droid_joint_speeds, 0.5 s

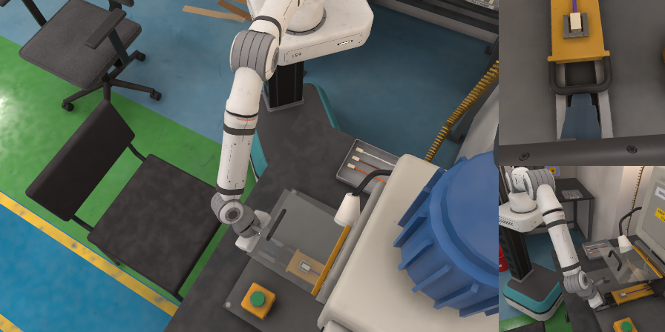R joints 33 71 68 50 46 65, 706 -269 40, 40 41 -82, 71 -71 -1, 0. Torso joints 589. Camera 1015 -321 1219, -44 4 -90, 25 97 -8

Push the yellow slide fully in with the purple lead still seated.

[0.10, -0.06, 0.08, -0.01, 0.03, -0.09, 1.00, 0.000]
